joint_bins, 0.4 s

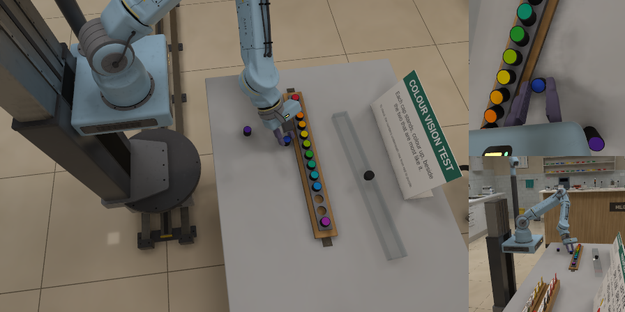R joints -21 57 -59 126 -45 -26 -68, 496 -253 27, 31 -52 -79, -86 -51 0, 25. Torso joints 523. Base. Camera 320 -659 837, 4 42 -91, 99 -13 -2

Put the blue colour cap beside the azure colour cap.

128 128 128 128 128 128 128 0 128 128 128 128
